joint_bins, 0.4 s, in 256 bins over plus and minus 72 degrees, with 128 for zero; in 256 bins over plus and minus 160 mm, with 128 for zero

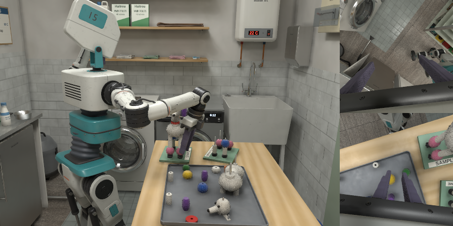R joints 95 118 -88 115 -74 101 -108, 201 -490 130, -8 26 -96, 95 31 1, 31. L joints 154 -6 113 74 27 99 120, 350 476 437, 0 0 -100, 0 -100 0, 128. Torso joints 391. Base. Camera -689 -1346 621, 66 71 -25, 73 -68 1

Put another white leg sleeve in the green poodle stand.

113 141 121 135 122 122 83 62 128 128 128 127 128 129 128 255 126 128 128 128
